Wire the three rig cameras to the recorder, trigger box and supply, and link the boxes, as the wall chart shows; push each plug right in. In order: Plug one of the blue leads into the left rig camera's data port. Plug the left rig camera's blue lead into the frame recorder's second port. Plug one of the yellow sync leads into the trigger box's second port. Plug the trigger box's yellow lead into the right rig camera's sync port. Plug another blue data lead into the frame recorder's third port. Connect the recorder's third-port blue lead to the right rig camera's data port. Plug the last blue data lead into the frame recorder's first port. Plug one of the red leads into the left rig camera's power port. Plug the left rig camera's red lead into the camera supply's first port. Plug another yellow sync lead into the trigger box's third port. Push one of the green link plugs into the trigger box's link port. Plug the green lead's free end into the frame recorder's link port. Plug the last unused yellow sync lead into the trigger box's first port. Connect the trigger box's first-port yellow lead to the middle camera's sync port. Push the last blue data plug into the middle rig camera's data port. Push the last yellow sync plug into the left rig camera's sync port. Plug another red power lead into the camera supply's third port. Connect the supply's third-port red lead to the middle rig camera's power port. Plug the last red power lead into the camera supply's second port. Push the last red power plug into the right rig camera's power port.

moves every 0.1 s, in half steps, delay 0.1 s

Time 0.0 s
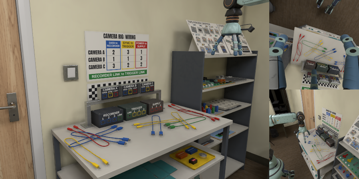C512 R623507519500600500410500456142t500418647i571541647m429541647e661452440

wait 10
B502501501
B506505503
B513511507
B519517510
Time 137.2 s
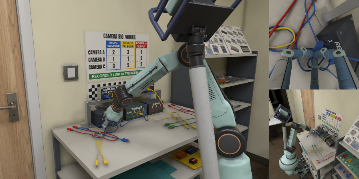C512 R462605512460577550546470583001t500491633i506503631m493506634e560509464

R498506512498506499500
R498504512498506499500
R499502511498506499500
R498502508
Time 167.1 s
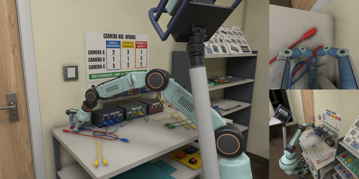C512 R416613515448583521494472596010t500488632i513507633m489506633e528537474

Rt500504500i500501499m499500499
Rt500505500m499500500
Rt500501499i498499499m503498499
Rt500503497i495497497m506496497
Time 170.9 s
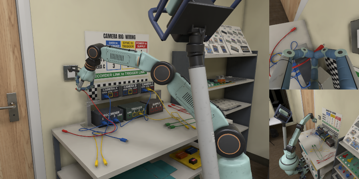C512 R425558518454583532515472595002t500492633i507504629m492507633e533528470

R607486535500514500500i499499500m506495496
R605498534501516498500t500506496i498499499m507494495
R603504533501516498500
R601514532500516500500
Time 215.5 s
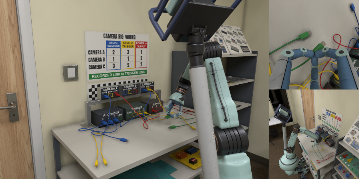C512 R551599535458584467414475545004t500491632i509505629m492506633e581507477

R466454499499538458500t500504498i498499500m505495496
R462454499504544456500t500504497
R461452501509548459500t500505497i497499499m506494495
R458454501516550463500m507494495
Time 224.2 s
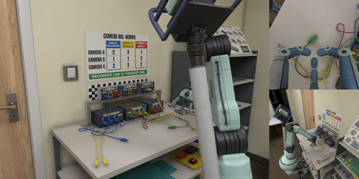C512 R565594528452586483438481576018t500482633i515509632m486509632e583501459

R515528497506490513500
R505522498502496504500
R500512500
hold
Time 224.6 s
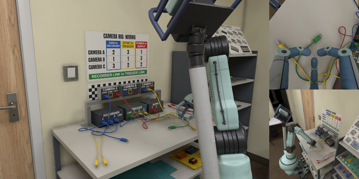C512 R567599527446583484435472571018t500482633i515509632m486509632e583502464

hold
hold
R493508496
R483516493500498500500
R473526487
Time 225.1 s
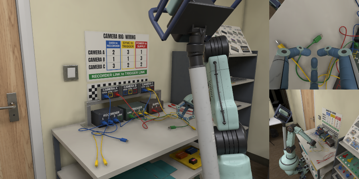C512 R567600527447583484435472571018t500482633i515509632m486509632e583502464

R466532483
R468536484
R475534488500498500500
R484530491
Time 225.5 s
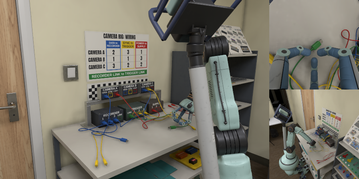C512 R561606524447583483434472570018t500482633i515509632m486509632e583502465

R491524495
R498514499
R500508500
R500506500
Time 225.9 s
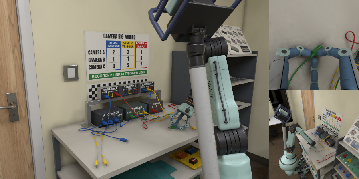C512 R558612522447583483434472570018t500483632i515509632m486509632e583503467

hold
Rm499499501
hold
Rt500504501m503497501
Rm504497500
R499504502t500505500m504496500
Rt500505500m504496500
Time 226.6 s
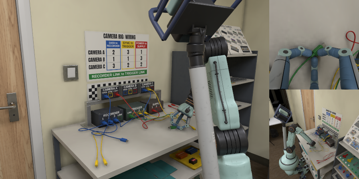C512 R558612522447583483434473570014t500486633i515509632m488508633e583503467

Rt500504500m504497500
Rt500500499i498499499m501499498
R498502499t500503498i494497498m505496496
Rt500504497i493496497
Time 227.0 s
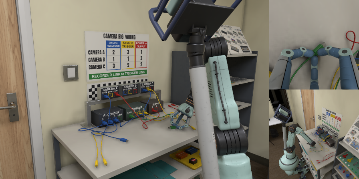C512 R558612523447583483434472570010t500490633i516509633m491506634e583503467

Rt500504498
R498504499i495497498
R498506499
R498508499
hold
R498508499
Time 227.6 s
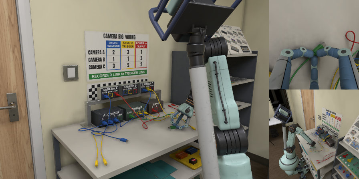C512 R558612523447583483434472570008t500490632i514508631m491506633e583503467

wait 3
R498504499
R498500499
R498492499
R498484499
R500472500m505497497
R502466501
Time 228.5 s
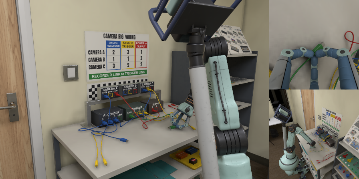C512 R558611523447583483434472570006t500490632i511506630m492505633e583503466

R501472498
R500480500i498499500
R500490500
hold
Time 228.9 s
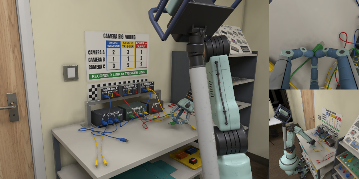C512 R558605522447583483434472570005t500490633i511506630m492506633e583502462

hold
hold
R499488502
R497474501498502496500
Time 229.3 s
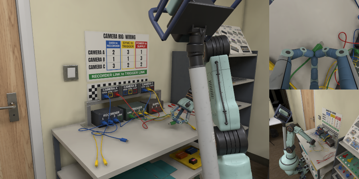C512 R558604522447583483434472570005t500490633i510505631m492506633e583502462

R488458500492508486500
R474446501485516473500
R460440502483524458500t500504498m505496496
R448438503484532447500i498499499m506495496
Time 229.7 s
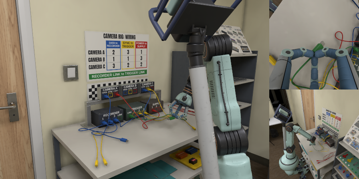C512 R555596523455587481436484575004t500490632i509505630m492506633e583501457

R439434502492540440500t500505497m506495495
R435434502503544442500i497499499m507494495
R425440503519548446500t500506497i498499499
R414452502533548454500i498499499
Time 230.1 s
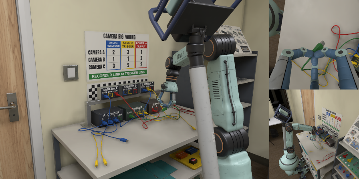C512 R543582523490598483459511590002t500491633i508504629m493506633e584500455

R399470500547550469500t500505497i499500500
R392492501556548486500t500506496i498499499
R390508500562542505500m507493494
R393524502561536526500
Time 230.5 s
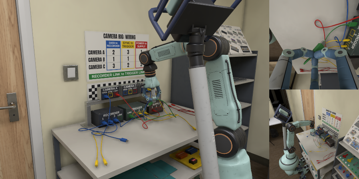C512 R523575524515598515495486599002t500491633i507504629m493506634e580502459

R408548501554530547500
R419572500543522561500
R429582499528512569500
R440578500514506568500
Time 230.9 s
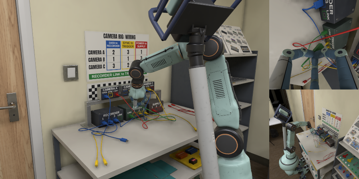C512 R501584526496586551527451583001t500492633i507504629m493506634e579502459

R452570503504502558500
R462562506497498542500
R475550511495496525500
R486536517
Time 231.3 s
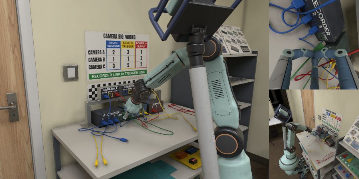C512 R489597527467575557547460579001t500491633i507504629m493506633e576503461

R493526517
R496516511t500504497i500500501m505494495
R499508506
hold
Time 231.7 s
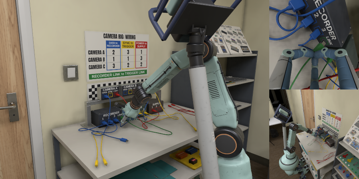C512 R485604530461573556548465580001t500491633i507504629m493506634e572505464

hold
hold
R502502501496502500500
R502502501492504498500
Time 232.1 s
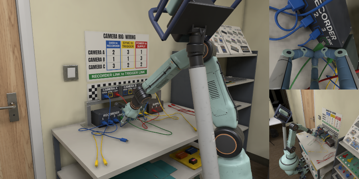C512 R485605530461573555548465580001t500491633i507504630m493506634e571505464

R502502501490506497500
R503504499489504499500
R503502499494502499500
hold
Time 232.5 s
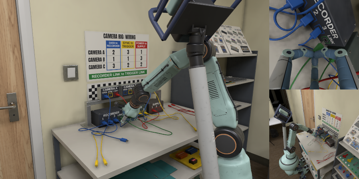C512 R486605530464578551550470581002t500491633i507504630m493506634e571505464

hold
hold
R495500509497500498500
R489502515494500499500
R491502511
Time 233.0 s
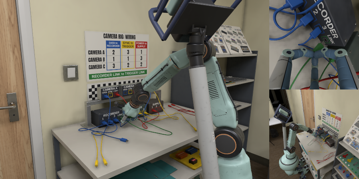C512 R485605531464579551550471581002t500491633i507504630m493506634e571505465

R496500507
R500500504
R500504504
R500506504
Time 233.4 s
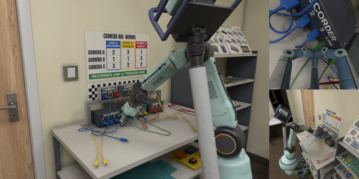C512 R484606533464580549550472582002t500491633i507504630m493506634e569506466

R499506506
hold
R497500505
R495498504
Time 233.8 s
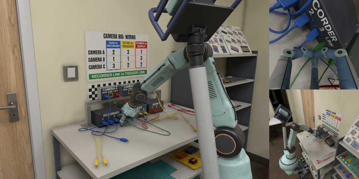C512 R484607534464580549550472582002t500491633i507504630m493506634e568506466

R494498506
Rt500505497i499500500m506494495
Rt500506496m507494494
Ri498499499m508494494
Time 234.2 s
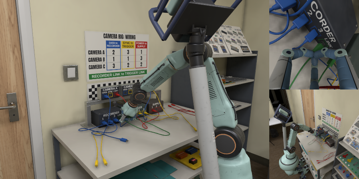C512 R484606534465580549550472582002t500491633i507504629m493506634e568506467

hold
R496500502t500507495i497499498m509493493
R494500506t500508495i496498498m510492492
R490500510i496498497
R489500512
R488498514500500500500
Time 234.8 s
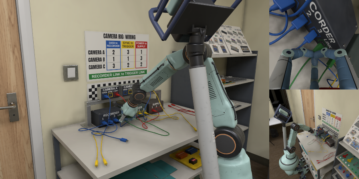C512 R483607535465580549550472582001t500491633i506503629m493506634e567507467

R487500515
R487502515
hold
R490500513
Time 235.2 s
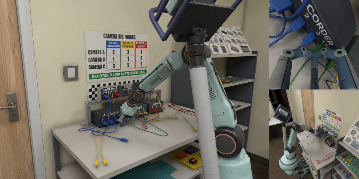C512 R482606536465580549550472582001t500491633i506503629m492506633e566507468

hold
hold
R493500508
R497500501
R501500498
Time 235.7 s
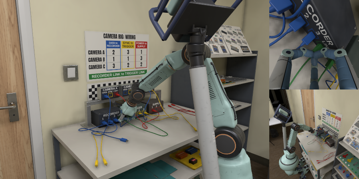C512 R482606536465580549550472582001t500490633i506503629m492505633e566507468

R504502498
R504500498t500504496i499500499m506495494
R505500496t500497498i504503502m498499497
R506498494t500492499i508505503m493502499
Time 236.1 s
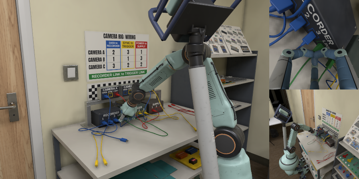C512 R482606536465580549550472582001t500491633i507504629m493506634e567507467

R504494493t500492500m491503500
R504488493m493503501
R507480492
R508474491m499500500
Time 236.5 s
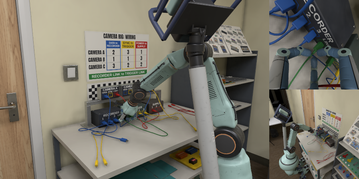C512 R484605534465580549550472582018t500483632i514508632m485508633e568506466

R508472491
R505482496
hold
hold
